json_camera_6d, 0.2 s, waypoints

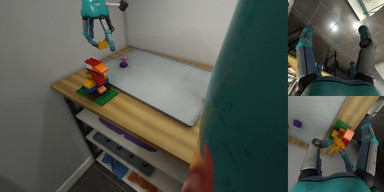R -146 -185 475, -1 77 64, -77 41 -50, 25, tips 0 -18 123, 76 0 121, 0 20 123, -77 0 122. L -295 474 -269, 0 77 64, 53 -54 65, 126, tips 0 73 123, 73 0 123, 0 -73 123, -73 0 123. Base. Head -58 40. Camera 376, 0 -77 -64
{"right": {"position": [-0.146, -0.185, 0.475], "rotation": [0.642, 0.492, -0.588, -0.767, 0.406, -0.497], "gripper": 0.025, "thumb": [0.000, -0.018, 0.123], "index": [0.076, 0.000, 0.121], "middle": [0.000, 0.020, 0.123], "ring": [-0.077, 0.000, 0.122]}, "left": {"position": [-0.295, 0.474, -0.269], "rotation": [-0.847, -0.342, 0.406, 0.531, -0.542, 0.651], "gripper": 0.126, "thumb": [0.000, 0.073, 0.123], "index": [0.073, 0.000, 0.123], "middle": [0.000, -0.073, 0.123], "ring": [-0.073, 0.000, 0.123]}, "base": [0.000, 0.000, 0.000], "head": [-1.011, 0.697]}

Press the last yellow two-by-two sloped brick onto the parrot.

{"right": {"position": [-0.180, -0.165, 0.467], "rotation": [0.798, 0.392, -0.458, -0.603, 0.502, -0.620], "gripper": 0.010, "thumb": [0.000, 0.005, 0.109], "index": [0.075, 0.000, 0.122], "middle": [0.000, -0.013, 0.099], "ring": [-0.076, 0.000, 0.122]}, "left": {"position": [-0.295, 0.474, -0.270], "rotation": [-0.847, -0.342, 0.406, 0.531, -0.543, 0.651], "gripper": 0.126, "thumb": [0.000, 0.073, 0.123], "index": [0.073, 0.000, 0.123], "middle": [0.000, -0.073, 0.123], "ring": [-0.073, 0.000, 0.123]}, "base": [0.000, 0.000, 0.000], "head": [-1.010, 0.697]}
